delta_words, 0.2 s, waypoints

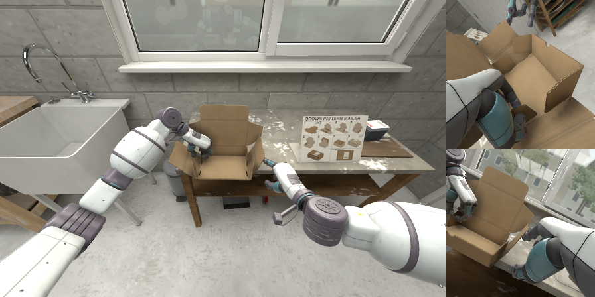R 181 502 363, -15 85 50, -2 -51 86, 29, tips 27 46 154, 30 137 151, 8 54 93. L -103 557 536, 0 99 11, -100 0 1, 0, tips 25 -44 133, 28 -63 134, 9 -56 77. Base. Head 0 43. Camera 1361, 0 68 73, 100 0 0

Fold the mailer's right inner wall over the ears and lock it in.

R left 40 down 10 tipaway 3 cw 5 open 1t500500500i500508497m500500500 L left 1 down 16 tipnear 1 open 1t502480490i504517489m500501501 B500500500
